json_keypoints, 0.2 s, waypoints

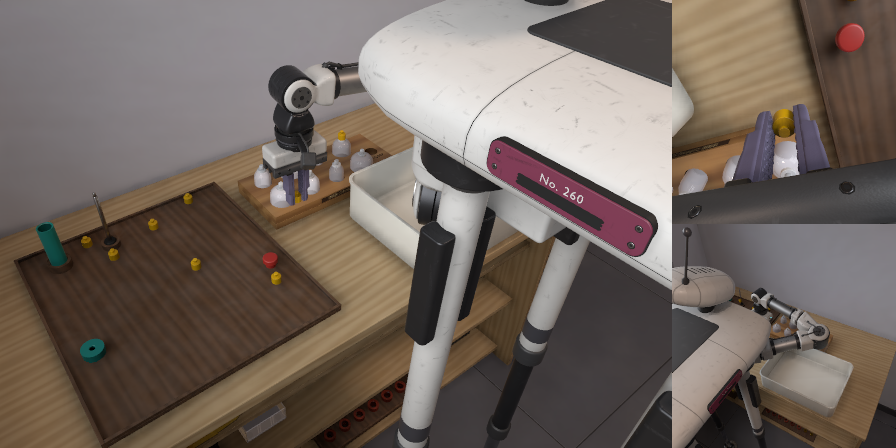R 551 75 882, 0 0 -100, 8 100 0, 18. Base. Camera -169 538 1528, 60 -47 -64, -61 -79 1
{"arm": {"points": [551.5, 74.2, 1001.6, 549.9, 56.0, 881.5, 552.7, 93.4, 881.6]}, "base": [0.0, 0.0, 0.000]}

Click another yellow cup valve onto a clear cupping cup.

{"arm": {"points": [571.6, 23.2, 1007.6, 570.1, 9.4, 887.6, 572.7, 37.7, 887.7]}, "base": [0.1, 0.2, 0.000]}
